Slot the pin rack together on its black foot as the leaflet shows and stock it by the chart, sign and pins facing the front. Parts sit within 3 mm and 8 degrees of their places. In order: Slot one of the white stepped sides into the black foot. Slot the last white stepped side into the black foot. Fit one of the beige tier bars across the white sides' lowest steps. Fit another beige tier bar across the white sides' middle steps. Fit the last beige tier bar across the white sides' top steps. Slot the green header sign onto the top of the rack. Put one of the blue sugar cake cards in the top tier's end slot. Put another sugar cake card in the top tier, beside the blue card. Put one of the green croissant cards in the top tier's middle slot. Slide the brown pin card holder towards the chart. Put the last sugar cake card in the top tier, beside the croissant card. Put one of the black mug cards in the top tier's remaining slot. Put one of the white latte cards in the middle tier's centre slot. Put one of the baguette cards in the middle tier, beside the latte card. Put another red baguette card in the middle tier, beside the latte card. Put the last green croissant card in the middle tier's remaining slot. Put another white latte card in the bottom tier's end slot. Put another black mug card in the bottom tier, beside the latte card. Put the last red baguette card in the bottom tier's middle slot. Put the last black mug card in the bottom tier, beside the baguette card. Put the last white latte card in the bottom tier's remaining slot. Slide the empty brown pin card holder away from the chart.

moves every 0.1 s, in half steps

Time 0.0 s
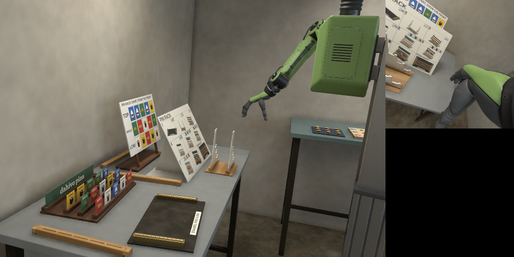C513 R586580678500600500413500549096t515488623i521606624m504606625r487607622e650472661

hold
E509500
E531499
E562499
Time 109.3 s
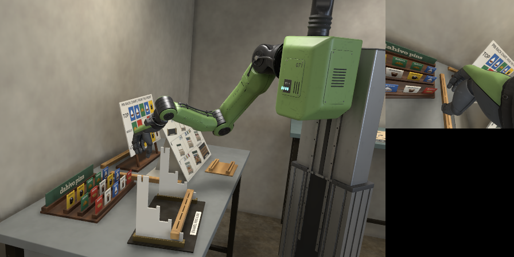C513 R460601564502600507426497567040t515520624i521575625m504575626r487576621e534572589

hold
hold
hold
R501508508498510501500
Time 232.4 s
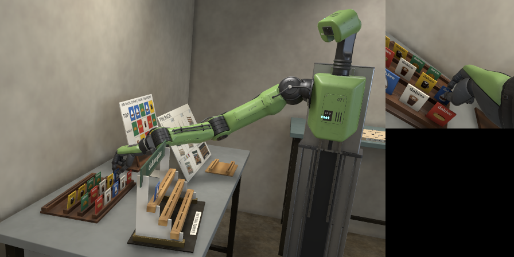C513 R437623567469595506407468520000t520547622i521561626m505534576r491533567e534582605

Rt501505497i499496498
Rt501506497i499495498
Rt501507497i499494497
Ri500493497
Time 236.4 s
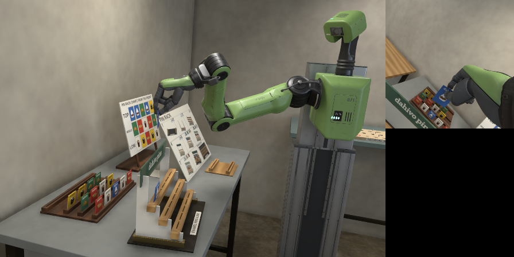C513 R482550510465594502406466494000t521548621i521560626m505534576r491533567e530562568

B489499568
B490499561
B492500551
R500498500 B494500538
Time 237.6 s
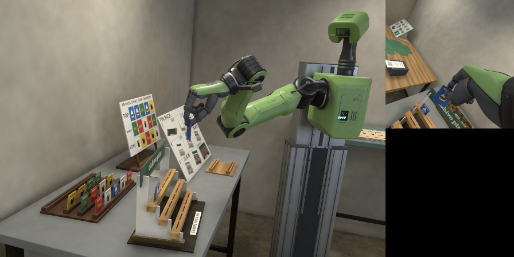C513 R503550482465594495409465476000t521548621i521560626m505534576r491533567e540562546

R476552510499516499500
R466574514497522500500
R462584519496524501500
R461588520496526501500
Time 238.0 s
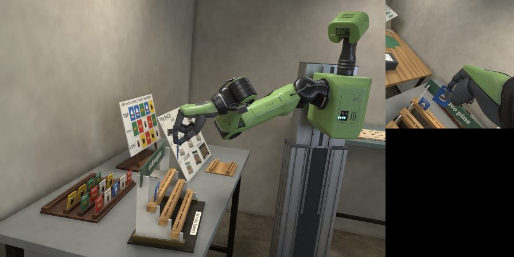C513 R496567486465594500407465492000t521548621i521560626m505534576r491533567e539565553

R462588521494524500500
R463588523493524501500
R465586524492522503500
R469576523492518503500
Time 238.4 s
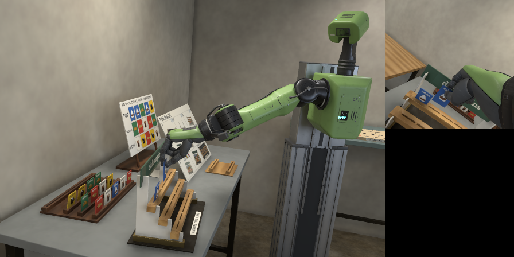C513 R487586491464593501407464510000t521548621i521560626m505534576r491533567e538570559

R476560521492514503500
R487532513
hold
R501500501500500500500
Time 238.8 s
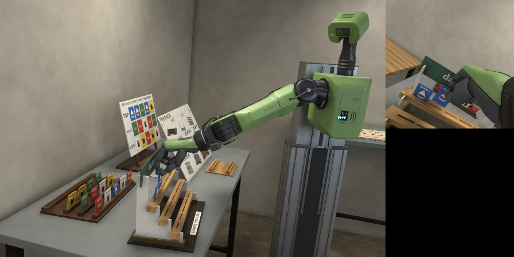C513 R485592493463593500408463516000t521548621i521560626m505534576r491533567e538571562

hold
hold
R501506499
R503512497499498499500
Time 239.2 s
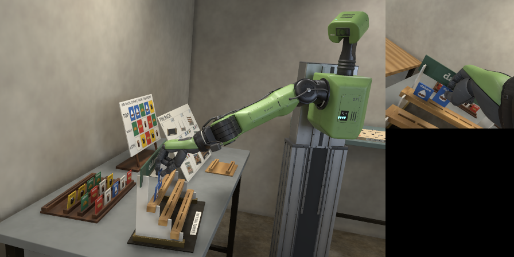C513 R485593493463593499408463516000t521548621i521560626m505534576r491533567e538572562

R503512497
R501508499
R501506499
R500504500
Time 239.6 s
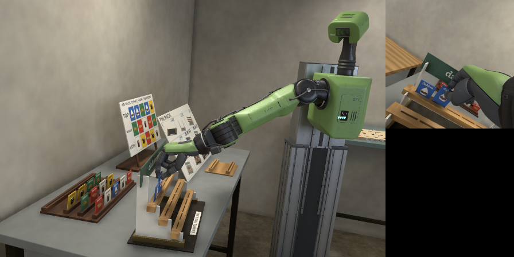C513 R485595493463593499408464515000t521548621i521560626m505534576r491533567e538572562

R501502501
hold
R501502501
R501506501
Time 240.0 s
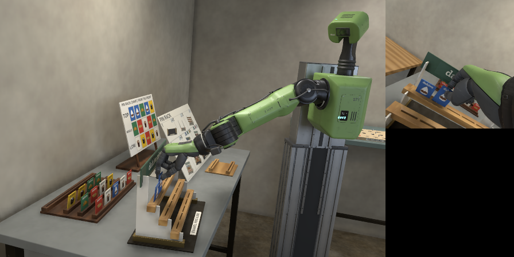C513 R485595493463593499408464515000t521548621i521560626m505534576r491533567e538573563

R501508501
R501508499
R501506499497500500500
R500504500
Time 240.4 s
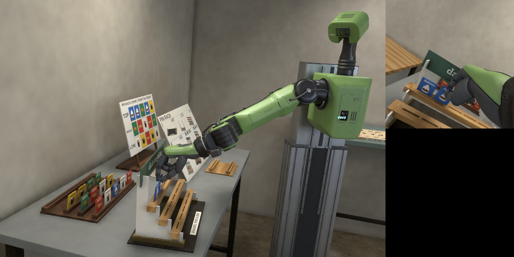C513 R485597493463593498408464516000t521548621i521560626m505534576r491533567e538573563

R500502500
hold
hold
hold
hold
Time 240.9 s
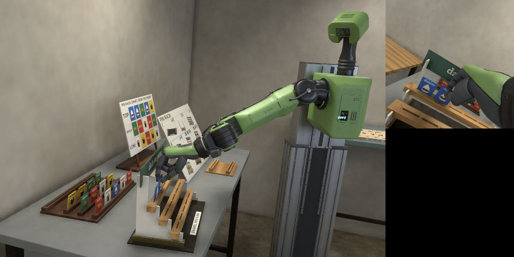C513 R485597493463593498408464516000t521548621i521560626m505534576r491533567e538573563

R503498500
hold
hold
R500500500
